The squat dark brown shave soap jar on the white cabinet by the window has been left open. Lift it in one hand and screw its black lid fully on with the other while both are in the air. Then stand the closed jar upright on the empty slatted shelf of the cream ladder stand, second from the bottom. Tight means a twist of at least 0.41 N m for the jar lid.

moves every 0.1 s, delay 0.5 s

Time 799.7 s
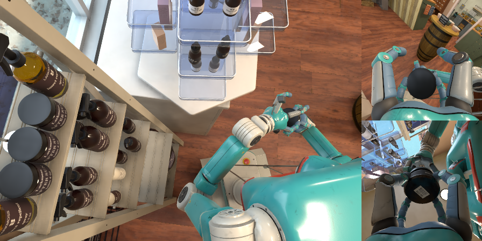C578 R598716296438421496569448450059t500463622i537500622m500536622r464500622e651714244 L594698301584534542544412484085t500547623i547500623m500449623r450500623e510713227

Rm504454473
Rm504454473
Rm504454473
Rm504454473
Rm504454473r544500475 Lt500507500i507500500m500535494r535500494
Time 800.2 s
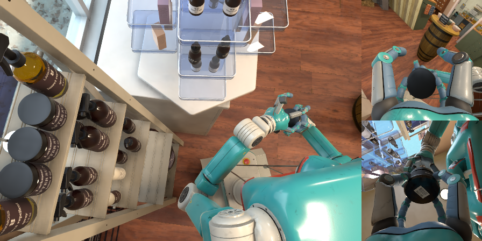C578 R598716296439421496569448450059t500463622i537500622m500537622r464500622e651714244 L595699301584535543545412484085t500547623i547500623m500449623r450500623e511713227

Rm504454473 Li508500500r534500494
Rm504454473 Lm500534495r533500495
Rm504454473 Lt500503500i503500500m500533495r533500495
Rm504454473 Lm500533496r532500496
Rm504454473 Lm500532496r531500496
Rm504454473 Lm500531496r531500496
Rm504454473 L501499499r531500496
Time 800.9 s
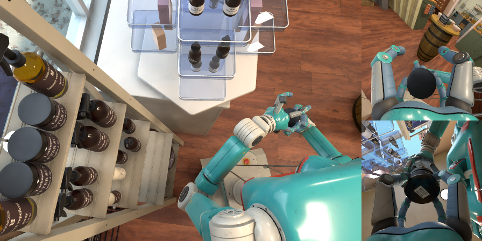C578 R599716296438421497569448450059t500463622i537500622m500537622r464500622e651714244 L595699301584535542545412484090t500552623i552500623m500449623r449500623e511713227

Rm504454473 Lm500528497r530500496
Rm504454473
Rm504454473 Lm500527497r529500496
Rm504454473 L500500498m500526498
Rm504454473 L500501497t500495500i495500500m500512500r512500500
Ri453500472m504454473 L500501497t500492500i491500501m500511500r511500500
Rm504454473 Lt500483499i477500499m500523497r523500498
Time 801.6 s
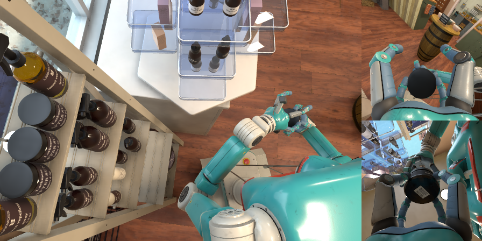C578 R598716296438421497569448450059t500463622i537500622m500537622r464500622e651714244 L595699301584535543545412484092t500555623i555500623m500450623r448500624e511713227

Rm504454473 Lt500475496i465500493m500537491r538500492
Rm504454473 Lt500478496i468500492m500539490r540500491
Rm504454473 Lt500511501i514500501m500501500r504500500
Rm504454473 Li526500504m500499500r504500499
Rm504454473 Lt500519502
Rm504454473 Lm500502500r506500499
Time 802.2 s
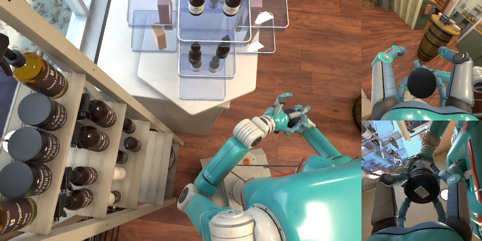C578 R598716296438422497569448450059t500463622i537500622m500537622r464500622e651714244 L595699301584534543545412484084t500547623i546500624m500450624r447500624e510713227

Rm504454473 Lm500503500r507500500
R500497501498497501500m504454473 Lt500495500i495500500m500501500r502500500
R500497501490488500500m504454473 L501502498500501500500i495500500r501500501
R500497500482477499500m504454473e508502502 L502502498500502500500
R500497500474467498500m504454473 L502502498501503500500t500496500i495500500
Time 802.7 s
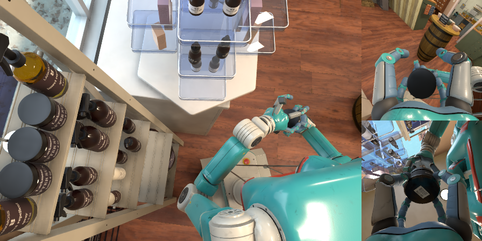C578 R598716296438422496569448450059t500463622i537500622m500537622r464500622e651714244 L595699301584534543544412484086t500548624i545500624m500448623r446500623e510713227

R500496501469460498500m504454473 Lt500496500i495500500r501500500
R499496501468458498500m504454473 L501501499501502500500t500499500i497500500m500505501r503500500
R499496501467457498500i453500471m504455473 L501501498502503500500t500490498i484500497m500520499r519500499
R499496500467457498500m504455473e513501506 L501501498502503500500t500477494i467500489m500539492r538500493
R499496500467458498500m504455473 L501501498501503500500t500467487i456500477m500553481r553500482
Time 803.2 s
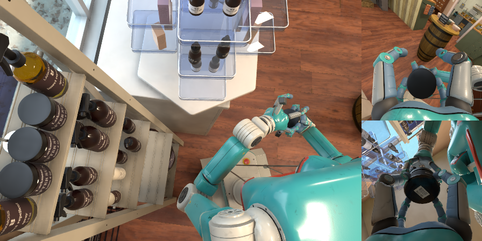C578 R598716296438421496576442471059t500463622i537500622m500537622r464500622e653715244 L595699301584534542544412482084t500545623i545500623m500448623r446500623e510713227

R499497500467458497500m504455473 L501501499501503500500t500508501i511500502m500504500r503500500
R499497501467457498500m504455473 L501500499502503500500t500518505m500512500r514500500
R499497501468458498500i453500472m504455474e504499504 L501500498502503500500m500514500r517500499
R500497500468458497500m504455473e500500500 L501501498502503500500m500518500r519500499
R500497500468458497500i453500471m504455473 L501501498502503500500m500520499r521500498
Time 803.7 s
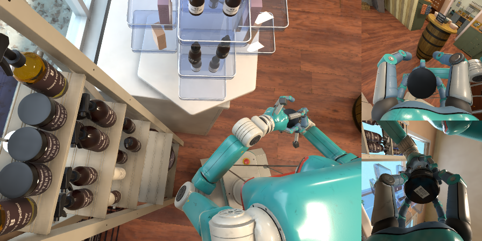C578 R598716296438421496560450563059t500463622i537500622m500536622r464500622e659715247 L595700300586533539544413478070t500533622i529500621m500450623r448500623e508713228

R499496500467458498500m504455474e500500500 L501500499502502500500m500523499r523500498
R499497501467458498500m504455474e496500498 L501501499502502500500m500525498r525500497
R499497500468458498500m504455473e498500499 L501501498502503500500m500527497r527500496
R499497499468458497500m504455474e500500500 L501501498502503500500m500529497r528500496
R500497500468458497500m504455473e500499500 L502500498502503500500m500531496r530500495
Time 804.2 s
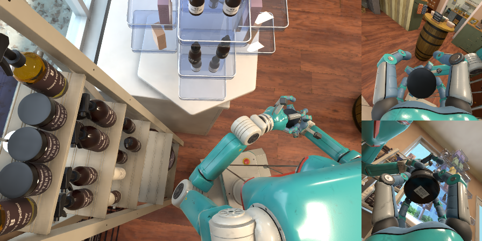C578 R598716296438422496488505599059t500463622i537500622m500536622r464500622e662715249 L596700300588532536542414472078t500539623i538500623m500448623r449500623e506712230

R500497500468458498500i453499472m504455474e500500500 L501500498502503500500m500533495r532500494
R499497500468458498500m504455474e498500500 L501500499501503500500m500535494r534500493
R499497500468458497500m504455474e499500500 L501501499501503500500m500537493r535500492
R499497499469460498500m504455474e500500500 L501501498502503500500m500539493r537500492
R499497499474465498500i454499473m504455474 Lm500541492r539500491
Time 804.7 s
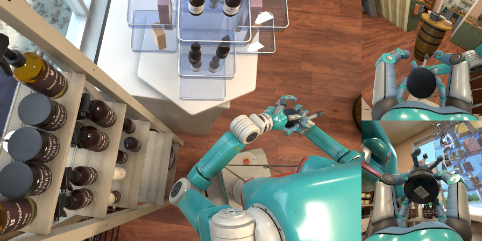C578 R598716296438421497428555543059t500463622i537500622m500537622r464500622e662715249 L596700300589530533541415467078t500539623i540500623m500448623r449500623e504711231

R499497499479471499500m504454474e498500500 L501500498501502500500m500542491r540500490
R499497500484478499500m504454474 Lm500544489r541500488
R499497499489485499500m504454474 L501500499m500547488r542500487
R500497499494491500500m504454474 Lm500548488r543500487
R500497499m504454474 Lm500550487r541500486
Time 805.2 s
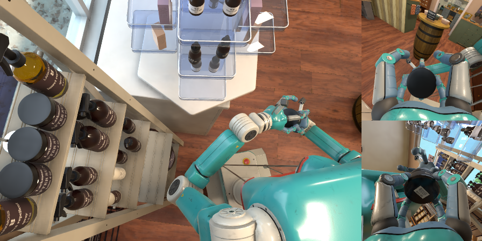C578 R599716296438421497434554448059t500463622i537500622m500537622r464500622e663715248 L596700299591529530540417462078t500540623i540500623m500449623r450500623e502710233

Ri454499474m504454474 L501500499501503499500r541500486
Rm504454474 Lr541500485
Rm504454474
Ri454499474m504454474
R499497499498494501500i454499474m504454474
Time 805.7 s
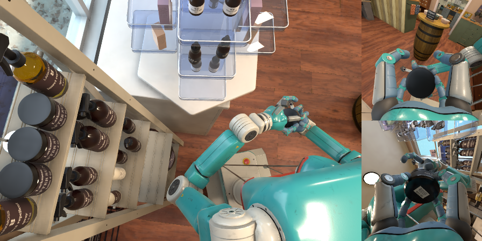C578 R599716297438422498457536417059t500463622i537500622m500537622r464500622e663715248 L596700299591530530540417462081t500540623i540500623m500445622r454500624e502710233

R499497499494490501500i454499474m504454474
R499497499494490501500i454499474m504454474r544499475e496499501 L501500500
Ri454499474m504454473
Ri454499474m504454473
Ri454499474m504454473r544499474 Lr536500485
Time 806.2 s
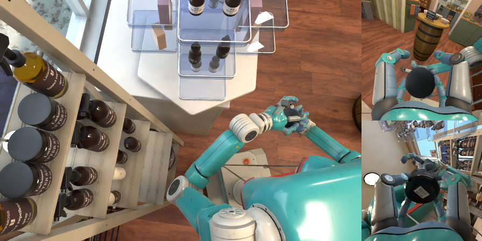C578 R599716297438422498458536417059t500463622i537500622m500537622r464500622e663715248 L596700299591529530540417461082t500540623i540500623m500444622r456500624e502710233

Rt500532486i456499476m503455474r542499476 Lt500503500i503500500m500552489r533500486
Rt500517496i476500493m502476493r523500493 Lt500505500i504500500m500552490r531500487
Rt500499500i500500501m500500501r500500501 Lt500504500i504500500r530500488
Rt500498500i501500500m500501500r499500500 Lm500552490r529500488
Rt500497500i502500501m500502500r498500500 Lr528500489
R499497499t500497500i502500500m500502499r496500499 Lr528500490
Rt500493501i506500501m500507500r491500500 Lr529500490
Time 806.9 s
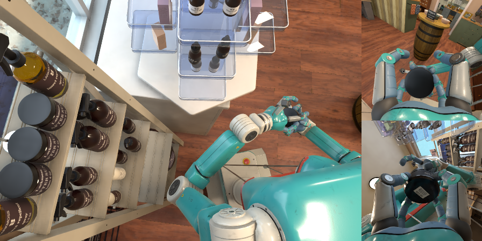C578 R598716297437422499464531412059t500463622i537500622m500537622r464500623e663715248 L596700299590530531540417462086t500541623i541500623m500441621r459500624e502710233

R501499499500499500500i506500501m500507500 Lm500549489
Ri506500500
Rt500498500i502500500m500502500
R500499500 Lr535500490
hold
